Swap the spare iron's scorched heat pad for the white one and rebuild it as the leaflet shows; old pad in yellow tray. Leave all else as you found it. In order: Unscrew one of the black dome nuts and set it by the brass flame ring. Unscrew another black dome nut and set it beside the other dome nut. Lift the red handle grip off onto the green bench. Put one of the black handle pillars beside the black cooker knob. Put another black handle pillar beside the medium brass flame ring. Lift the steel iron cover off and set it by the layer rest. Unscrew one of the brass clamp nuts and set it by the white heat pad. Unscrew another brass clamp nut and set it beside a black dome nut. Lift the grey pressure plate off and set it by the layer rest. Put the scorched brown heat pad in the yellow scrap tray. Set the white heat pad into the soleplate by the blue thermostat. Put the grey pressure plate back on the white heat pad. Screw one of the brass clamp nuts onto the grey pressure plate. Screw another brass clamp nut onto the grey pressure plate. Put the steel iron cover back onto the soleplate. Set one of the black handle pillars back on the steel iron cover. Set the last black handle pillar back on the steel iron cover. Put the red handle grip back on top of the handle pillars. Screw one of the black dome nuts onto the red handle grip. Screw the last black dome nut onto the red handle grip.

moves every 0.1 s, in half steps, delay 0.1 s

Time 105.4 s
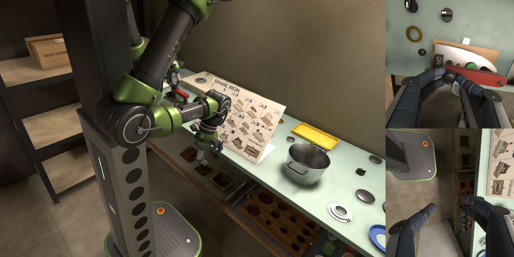C536 R525653417522595522566469568050t500466646i512532647m488532647e467574356 L477657580500600500577499436017t500518645i512483647m488485647e442595507

L500498500500378500500t500488496i500512496m500511496
L500498500502366500500i500511497
L500498498502362500500i500508498
L500496498502362500500i500506498m500512496
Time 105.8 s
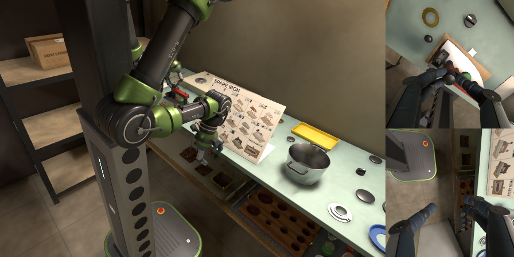C536 R525653417522595522567469568050t500466646i512532647m488532647e467574356 L477658580500600500600500501014t500517644i512488646m488484647e439597495

L500496496502366500500i500504498m500514494
L502498494502374498500t500488496i500502499m500518494
L504494492502408498500i500499500m500520493
L504490492502448498500
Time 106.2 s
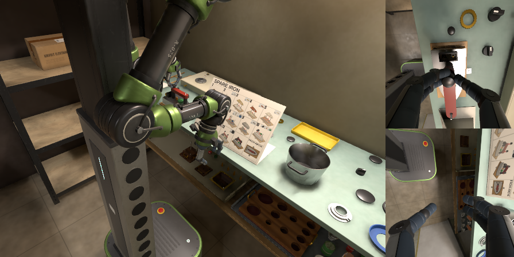C536 R525653417522595522566469568050t500466646i512532647m488532647e467574356 L476658581500600499571501571012t500516644i512494644m488480648e437598486

L506490492i500495502
hold
Lm500523491
hold
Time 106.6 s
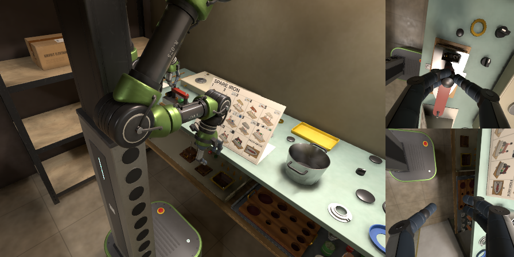C536 R525653417522595522566469568050t500466646i512532647m488532647e467574356 L477656581500600500560500580011t500515644i512493644m488480648e436598486

Lm500520492
hold
Li500495502m500522491
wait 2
L504504492
L504506492t500492497i500496502m500517494
